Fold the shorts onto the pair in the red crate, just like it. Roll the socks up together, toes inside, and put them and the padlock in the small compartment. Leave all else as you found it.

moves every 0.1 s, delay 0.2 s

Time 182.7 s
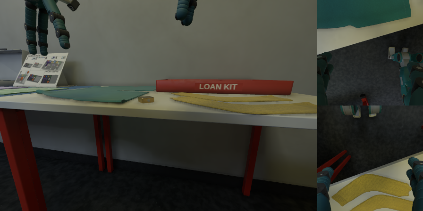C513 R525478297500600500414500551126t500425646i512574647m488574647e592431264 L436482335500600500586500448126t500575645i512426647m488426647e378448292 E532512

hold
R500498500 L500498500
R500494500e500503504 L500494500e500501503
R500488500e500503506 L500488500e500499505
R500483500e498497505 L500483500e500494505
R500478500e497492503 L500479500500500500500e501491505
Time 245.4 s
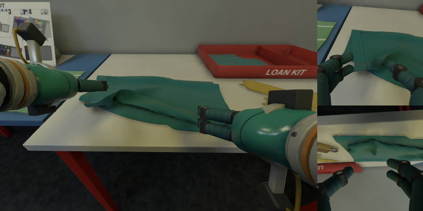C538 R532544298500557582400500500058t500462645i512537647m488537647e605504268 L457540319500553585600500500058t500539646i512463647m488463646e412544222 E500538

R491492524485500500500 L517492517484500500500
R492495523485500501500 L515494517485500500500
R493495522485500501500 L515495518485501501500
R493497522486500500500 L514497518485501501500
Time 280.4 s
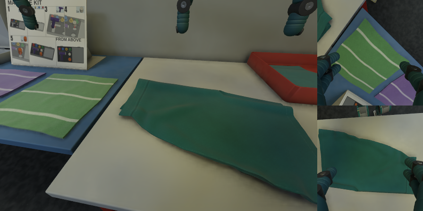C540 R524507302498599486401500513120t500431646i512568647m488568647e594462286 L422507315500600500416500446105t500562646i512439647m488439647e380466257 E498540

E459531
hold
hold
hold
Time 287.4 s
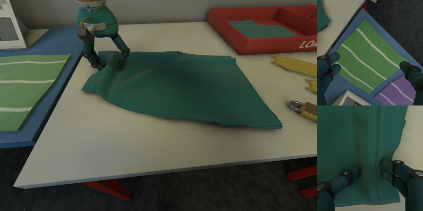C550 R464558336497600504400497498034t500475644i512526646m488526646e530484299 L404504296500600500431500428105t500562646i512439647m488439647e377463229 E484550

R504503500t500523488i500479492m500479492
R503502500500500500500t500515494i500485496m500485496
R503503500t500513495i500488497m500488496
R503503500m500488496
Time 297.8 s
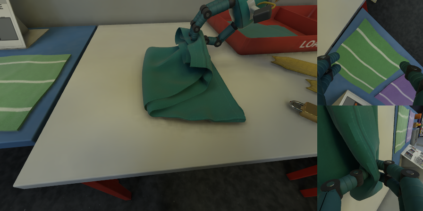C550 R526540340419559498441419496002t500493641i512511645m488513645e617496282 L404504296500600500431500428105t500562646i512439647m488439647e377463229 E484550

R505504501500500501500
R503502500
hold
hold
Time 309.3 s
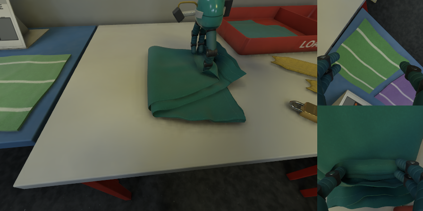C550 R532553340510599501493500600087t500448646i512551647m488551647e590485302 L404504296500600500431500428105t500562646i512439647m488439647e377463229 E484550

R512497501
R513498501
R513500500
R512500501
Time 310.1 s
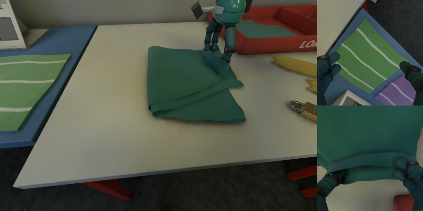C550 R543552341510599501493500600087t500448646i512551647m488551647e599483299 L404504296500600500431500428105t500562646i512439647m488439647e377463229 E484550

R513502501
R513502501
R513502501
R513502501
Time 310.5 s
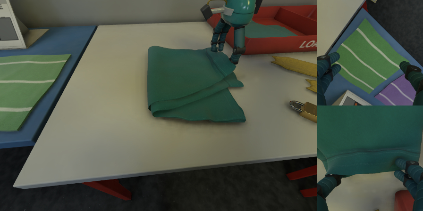C550 R549553341510599501493500600087t500448646i512551647m488551647e603483297 L404504296500600500431500428105t500562646i512439647m488439647e377463229 E484550

R514502501
R515502501
R515502501e508495496
R514503501e507495496
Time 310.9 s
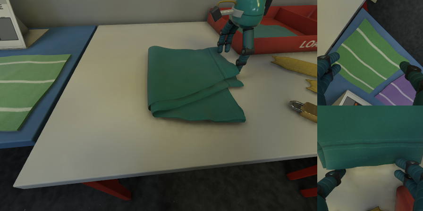C550 R555554342510599501493500600087t500448646i512551647m488551647e606482295 L404504296500600500431500428105t500562646i512439647m488439647e377463229 E484550

R512502502
R510502500
R506500500
R504498501500499501500
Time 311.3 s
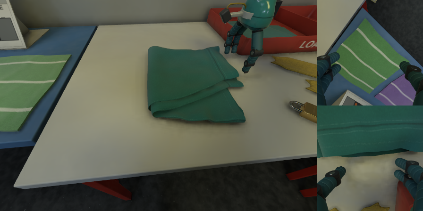C550 R561555342510599501493500600087t500448646i512551647m488551647e610481294 L404504296500600500431500428105t500562646i512439647m488439647e377463229 E484550

R502496500500498503500
R502493500500498503500
R502490500500498503500
R502488500500498503500
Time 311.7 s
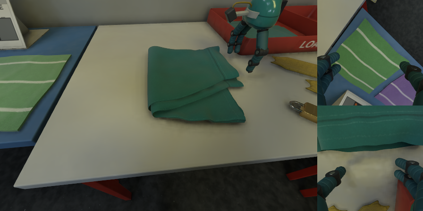C550 R563554342508600501492500600087t500448646i512551647m488551647e612480292 L404504296500600500431500428105t500562646i512439647m488439647e377463229 E484550

R501487499499498503500
R501485500499498502500
R501484500500498502500
R501485500500498502500
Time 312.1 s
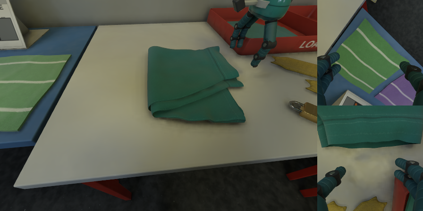C550 R563549342504600500489500599087t500448646i512551647m488551647e614477291 L404504296500600500431500428105t500562646i512439647m488439647e377463229 E484550

R501488500500499502500
R500491500
R499495500499500501500
hold
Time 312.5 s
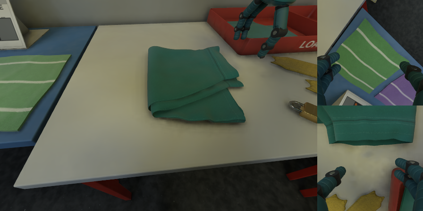C550 R564543343501600500486500599087t500448646i512551647m488551647e616474290 L404504296500600500431500428105t500562646i512439647m488439647e377463229 E484550

R500500500
hold
R500499499500499500500
R497495498500497500500
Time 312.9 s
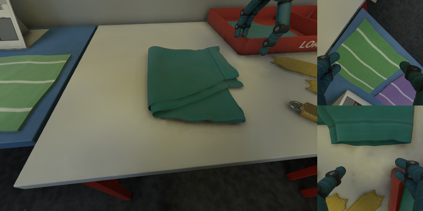C550 R564541342500600500486500599087t500448646i512551647m488551647e616474290 L404504296500600500431500428105t500562646i512439647m488439647e377463229 E484550

R493489496500494500500
R488482493500490500500
R484478490500487500500
R481474488500485500500
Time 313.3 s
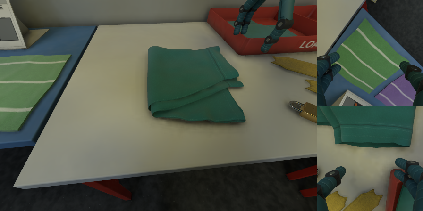C550 R562538341500600500479500598087t500448646i512551647m488551647e616473290 L404504296500600500431500428105t500562646i512439647m488439647e377463229 E484550

R479474487500484500500
R478476487500483500500
R478480486500483500500t500499500i500501500m500501500
R478485486499483500500
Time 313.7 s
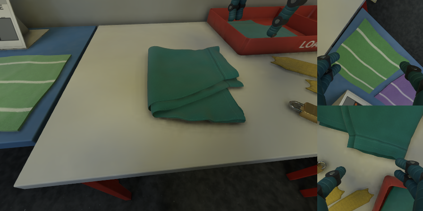C550 R553527336500600500457500590087t500448646i512551647m488551647e614469292 L404504296500600500431500428105t500562646i512439647m488439647e377463229 E484550

R478489486499483500500t500498500i500502500m500502500
R478491486499483500500e489496508
R478492486498483501500t500498500i500502500m500503500
R479493486498483501500
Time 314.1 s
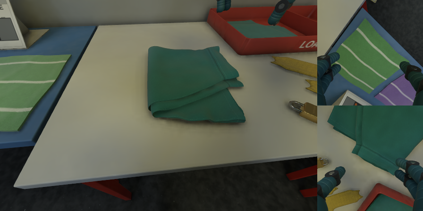C550 R543521329500600500435500576089t500446646i512553647m488552647e610468295 L404504296500600500431500428105t500562646i512439647m488439647e377463229 E484550

R479494485498483501500t500497500i500502500m500503500
R478494485499483501500i500502500
R477495485499483500500t500497500i500503500m500502500
R478495485498484500500
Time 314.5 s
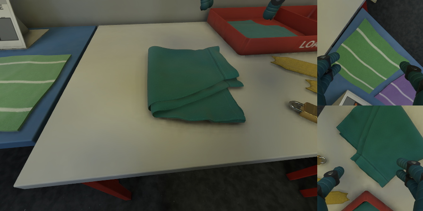C550 R534517323499600497417501557094t500444646i512554647m488555647e605467298 L404504296500600500431500428105t500562646i512439647m488439647e377463229 E484550

R478496485498484501500t500498500i500503500m500502500
R478496485498483501500
R478497485498483501500t500498500i500502500m500503500
R478497484499483501500
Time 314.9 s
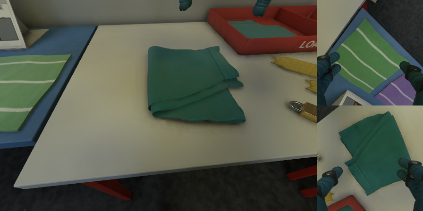C550 R524515316499600495406501534098t500442646i512557647m488557647e598468302 L404504296500600500431500428105t500562646i512439647m488439647e377463229 E484550

R478498484499483500500t500498500i500502500m500503500
R479498486499485500500
R482499487498487501500t500498499i500502499
R486500489499489501500
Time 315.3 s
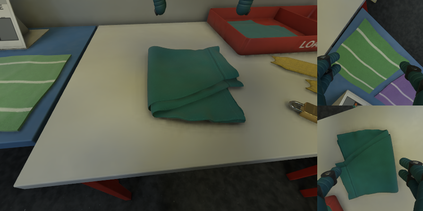C550 R514514309500600493400501508103t500440646i512559647m488560647e589469305 L404504296500600500431500428105t500562646i512439647m488439647e377463229 E484550

R490500493499492500500
R495500497499496500500
hold
hold
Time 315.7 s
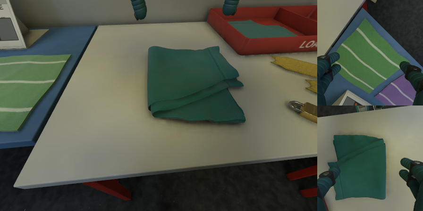C550 R509514305501600491400500494105t500438645i512560646m488560647e582469307 L404504296500600500431500428105t500562646i512439647m488439647e377463229 E484550

R500500500
hold
R498500499 B500499499
R496500499 B500499497
R494500499500499500500 B501498494
R491500498500498500500 B501496492
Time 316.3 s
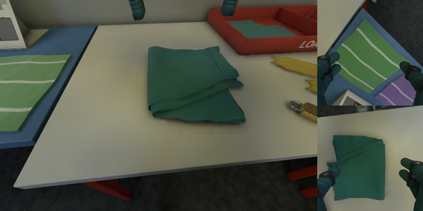C550 R508514304501600491400500493105t500438645i512561646m488560647e582470307 L404504296500600500431500428105t500562646i512439647m488439647e377463229 E484550

R489500498500498500500 B501495490
R487500498500497500500 B501494488
R484500497500497500500 B501494486
R482500496500497500500 B501493484
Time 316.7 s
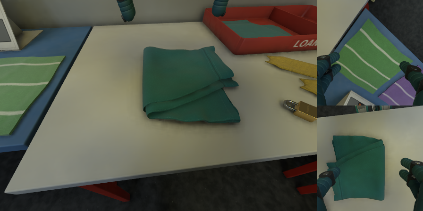C550 R505514304501600491400500491105t500438645i512561646m488560647e578470308 L404504296500600500431500428105t500562646i512439647m488439647e377463229 E484550

R481500495501497501500 B501492482
R480500494501496501500 L500500500 B502491480
R479500494500496500500 B502491479
R477500493500496500500 B502490479
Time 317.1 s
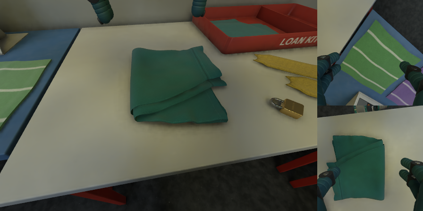C550 R497514302501600491401500486105t500438645i512561646m488560647e570470309 L404504296500600500431500428105t500562646i512439647m488439647e377463229 E484550

R476500492500495500500 B502490478
R476500491500495500500 B502489477
R476500491500495500500 B502489476
R476500491500495500500 B502489477
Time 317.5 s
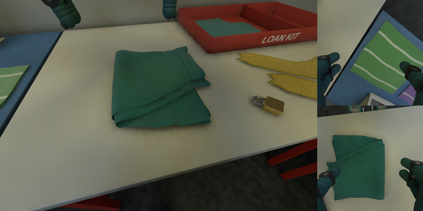C550 R487514299502600492402500480106t500438645i512561646m488560647e559470309 L404504296500600500431500428105t500562646i512439647m488439647e377463229 E484550

R476500491500496501500e477495497 B502490477
R477500491500496501500 B502490477
R477500490500496500500 B502490477
R479500490500496500500 B502490479
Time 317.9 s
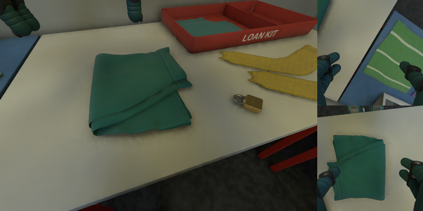C550 R477514294503600492404500473106t500438645i512561646m488560647e548468308 L404504296500600500431500428105t500562646i512439647m488439647e377463229 E484550

R480499490500496500500 B502491480
R481500490500496501500 B501491481
R482500491500496501500 B501492482
R485500491500497500500 B501493484
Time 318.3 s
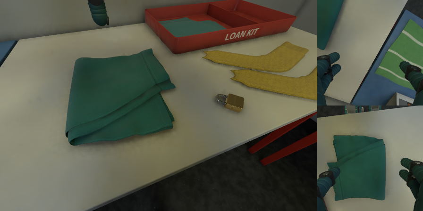C550 R467514290503600491406500467106t500438645i512561646m488560647e538467305 L404504296500600500431500428105t500562646i512439647m488439647e377463229 E484550

R486500492500498500500 B501494486
R488500494500498500500 B501494488
R491500495500498500500 B501495490
R493500496500498500500 B501496492
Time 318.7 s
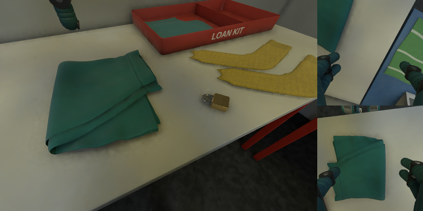C550 R460514286503600492407500462106t500438645i512561646m488560647e531467302 L404504296500600500431500428105t500562646i512439647m488439647e377463229 E484550

R495500496 B501498494
R497500498
R498500499
hold
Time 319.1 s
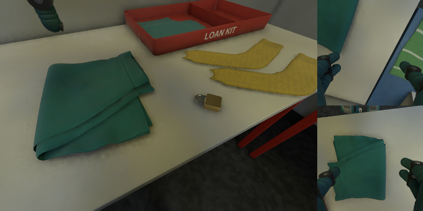C550 R457514284504600492408500460106t500438645i512561646m488560647e528467301 L404504296500600500431500428105t500562646i512439647m488439647e377463229 E484550

hold
hold
hold
hold
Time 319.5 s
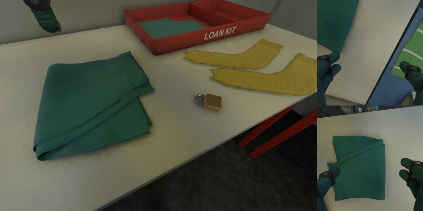C550 R457514284504600492408500460106t500438645i512561646m488560647e527467301 L404504296500600500431500428105t500562646i512439647m488439647e377463229 E484550

E496495
E478476
E452449
E432429
E430427
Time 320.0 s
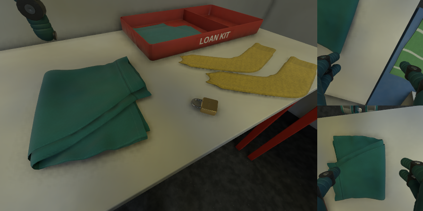C547 R454515281504600492410500456106t500438645i512561646m488560647e524468301 L401505290500600500435500424105t500562646i512439647m488439647e377464222 E481547

E451449
hold
hold
hold
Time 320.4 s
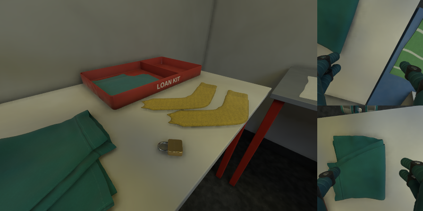C531 R443520265506600493425500434106t500438645i512561646m488560647e505473303 L389511260500600500457500410105t500562646i512439647m488439647e384469188 E466531

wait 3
E501500
E514504
E541513
E575524
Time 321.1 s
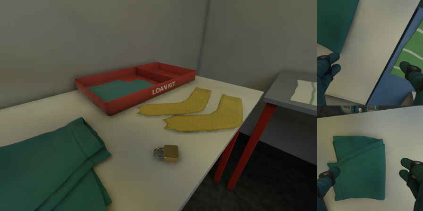C530 R442521264506600493426500433106t500438645i512561646m488560647e504473303 L389511258500600500458500409105t500562646i512439647m488439647e385469186 E465530

E606534
E628540
E637543
E632541
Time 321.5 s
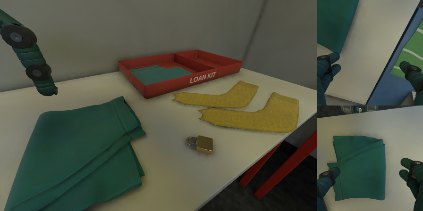C536 R457519282504600492408500460106t500438645i512561646m488560647e528471299 L404509294500600500431500428105t500562646i512439647m488439647e377467227 E484536

E612535
E580525
hold
hold
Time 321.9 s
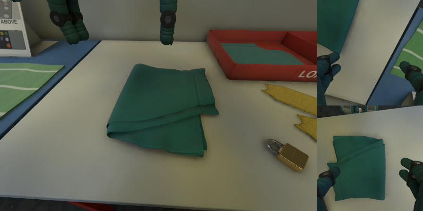C546 R491515299499600491401500514106t500438645i512561646m488560647e560468276 L452505336500600500403500475105t500562646i512439647m488439647e394464294 E516546

hold
hold
hold
hold
hold
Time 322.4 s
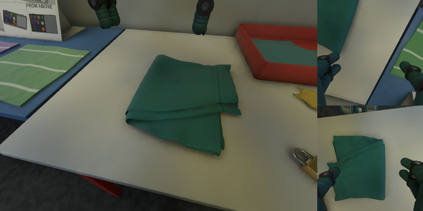C548 R498515300498600491403500525106t500438645i512561646m488560647e564467270 L464505341500600500401500485105t500562646i512439647m488439647e401463305 E522548

R499500501t500501500i500499500m500500499 L505500501500501500500t500499500i500502500m500501500
R498500501501500499500t500503500i500498500m500498499 L510501502500502499500t500495501i500505501m500504501
R497502502t500505501i500496501m500498500 L515503502500504499500t500498500i500503500m500502500
R496503502t500503500m500497500 L519505503500505499500t500491501i500508501m500507501
R495504503501500499500t500504501i500495501m500496501 L522506504500505499500t500499500i500501500m500501500
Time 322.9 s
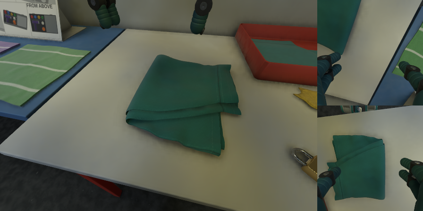C548 R497515300499600492403501525102t500440645i512559646m488559646e564467270 L466505342501600500401501487100t500559646i512442647m488441647e403464306 E522548

R495506503t500511501i500490501m500490501 L523507505500506499500t500491501i500508501m500507501
R495507503502500499500t500501500i500501500m500499500 L522509504500506499500t500502499i500500499m500501499
R495507503t500507500i500494500m500493500 L522510503501506498500t500497500i500503500m500502500
R495508503501499499500t500497499i500500499m500500499 L521510504501507498500t500486499i500512500m500511500
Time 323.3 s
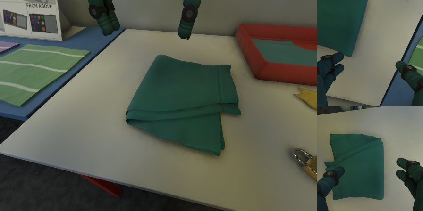C548 R495517301500600493403502525088t500448646i512552647m488553647e561467270 L476508344502600499400502496089t500553647i512448647m488446648e410466309 E522548

R495509502501499498500t500502500i500497500m500496500 L520511504500507498500t500498500i500500499m500499500
R496509502502500498500t500514500i500488500m500488500 L518512503500506499500t500495500i500505500m500505500
R496509502t500502500i500500499m500499500 L516512503500506499500t500504499i500498499m500500499
R496510502501500499500t500506500i500495500m500495500 L516513503500506498500t500501499i500503500
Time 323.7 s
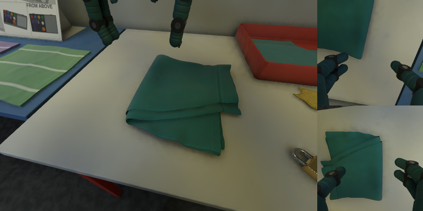C548 R493521303502600495403503524085t500449646i512550647m488550647e558469271 L485513346504600499400504506078t500547646i512453647m488450648e418469311 E522548

R496511502501500499500t500496499i500501499m500502499 L515514502500506498500t500493499i500509499m500507499
R496511501502500499500i500497500m500498500 L512514502501506499500t500498500i500502500m500501500
R497511501t500505500i500492500m500492500 L510514502501506499500t500492500i500506500m500506500
R497511501501500499500t500502500i500498500m500498500 L510514502500506498500t500501500i500498500m500501500
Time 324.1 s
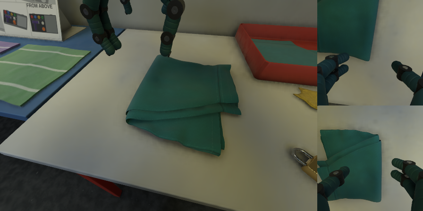C548 R491525303504600497403504524074t500454646i512545647m488545647e556470271 L492519347506600499401506515071t500545645i512458646m488455647e424472312 E522548

R498512501501500499500t500509500i500494500m500494500 L508515502500505498500t500499500i500500501m500503500
R498513501t500501500i500501500m500501500 L507516501500503499500t500501500i500499500
R497513500t500502500i500499500m500499500 L507517501t500498500i500502500m500503500
R497514500 L506518501t500495500i500504500m500504500
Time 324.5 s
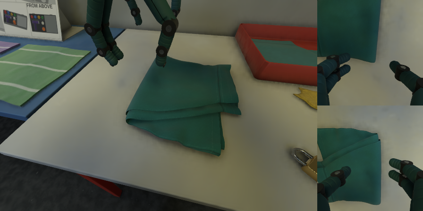C548 R490530304505600499403505524064t500459646i512540647m488540647e554473271 L496525348508600498403508523069t500543646i512458647m488457647e427476313 E522548

R498516500t500503500i500497500m500497500 L505520501t500497500i500503500m500503500
R499518501t500505500i500496500m500496500 L505521501t500494500i500505500m500505500
R499518501t500503500i500497500m500497500 L504521501t500487498i500511499m500511499
R498517500t500506499i500495499m500495499 L503521500t500498500i500502500m500502500
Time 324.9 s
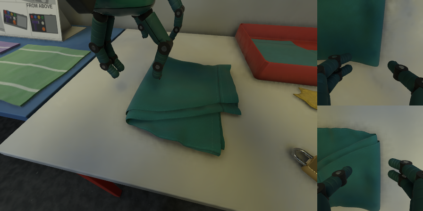C548 R489537304505600499403505524062t500460646i512539647m488539647e553476270 L498534349508600498403508524062t500540646i512461647m488461647e430480312 E522548

R498515500t500510498i500492499m500492499 L502519500t500494499i500505499m500505499
R499512500t500502500i500498500m500498500 L502514500t500504501i500498500m500498500
R500509500t500497501m500501501 L501511500
R500505500t500495501 L500506500
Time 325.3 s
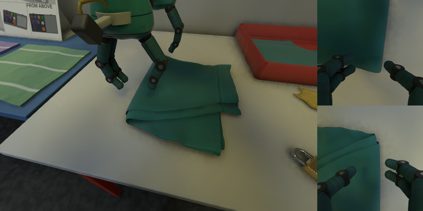C548 R489544304505600499403505524047t500469645i512533646m488532646e552480269 L499542349508600498403508524048t500532645i512467646m488467646e431484311 E522548

Ri500502500m500502500
hold
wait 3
L500501500
R500501500
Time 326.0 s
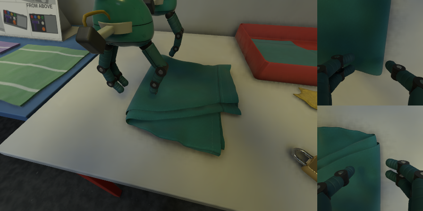C548 R489546304505600499403505524054t500464646i512535646m488535647e551482269 L500544349508600498403508524053t500536646i512465646m488465646e432486311 E522548

hold
hold
hold
R500502500 L498502500
R499504500 L497504501
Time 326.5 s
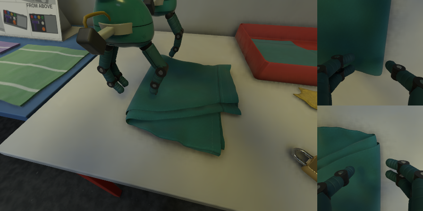C548 R489546304505600499403505524054t500464646i512535646m488535647e551482269 L500545349508600498403508524053t500536646i512465646m488465646e432486311 E522548

R498506500 L496506502
R498507501 L496507502e498499500
R499509501 L496509502
R499511500 L497510502
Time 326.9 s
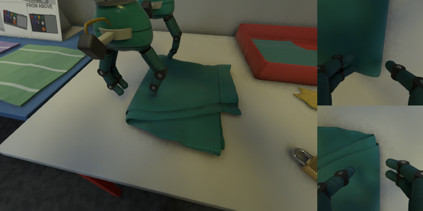C548 R488548304505600499403505524054t500464646i512535646m488535647e551483269 L498547349508600498403508524053t500536646i512465646m488465646e431487311 E522548

R499512500 L498512500
R500511500 L500511500
R500511500 L500512500
R500511500 L500512500
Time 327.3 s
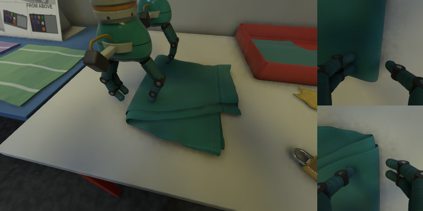C548 R488553304505600499403505524054t500464646i512535646m488535647e549485268 L497551350508600498403508524053t500536646i512465646m488465646e431488310 E522548

R500510500 L500510500
R500510500 L500509500
R500508500 L501508500
R500506500e499499501 L501507500
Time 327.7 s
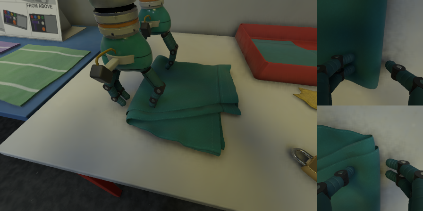C548 R488557304505600499403505524054t500464646i512535646m488535647e549488268 L497556350508600498403508524053t500536646i512465646m488465646e431490310 E522548

Lm500499501
Li500498501
Lm500498501
R501504500
